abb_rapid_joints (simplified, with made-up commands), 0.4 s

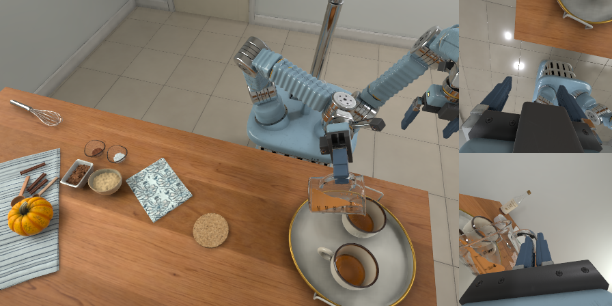R joints -21 32 37 89 -128 60 -148, 617 97 226, 99 10 8, -3 -39 92, 10. L joints -13 -1 0 70 -21 114 5, 364 308 179, 0 0 -100, 0 -100 0, 94. Torso joints 238. Camera 995 -25 774, -54 -20 -82, -31 95 -2
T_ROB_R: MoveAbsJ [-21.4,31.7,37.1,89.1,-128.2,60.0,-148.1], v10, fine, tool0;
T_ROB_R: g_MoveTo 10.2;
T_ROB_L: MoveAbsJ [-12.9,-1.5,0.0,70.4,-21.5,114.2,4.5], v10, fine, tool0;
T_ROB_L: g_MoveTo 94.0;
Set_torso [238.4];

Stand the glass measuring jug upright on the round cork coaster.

T_ROB_R: MoveAbsJ [-15.9,30.2,40.7,92.6,-128.8,60.7,-132.2], v80, fine, tool0;
T_ROB_R: g_MoveTo 0.0;
T_ROB_L: MoveAbsJ [-12.9,-1.5,0.0,70.2,-21.5,114.3,4.5], v10, fine, tool0;
